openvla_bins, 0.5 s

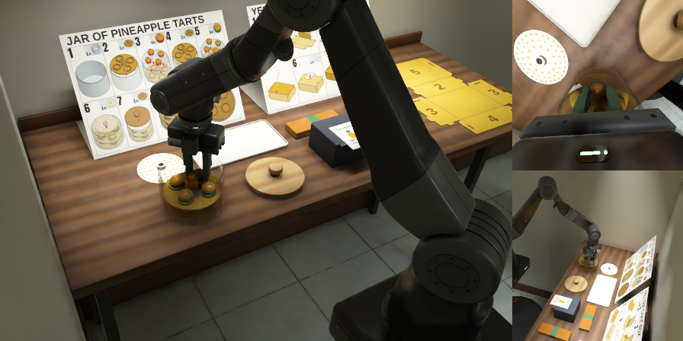R -129 2 1063, -4 78 63, 96 20 -19, 29. Base. Camera 739, 4 -78 -63

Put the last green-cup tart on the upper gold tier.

128 128 128 128 128 128 93 128 128 128
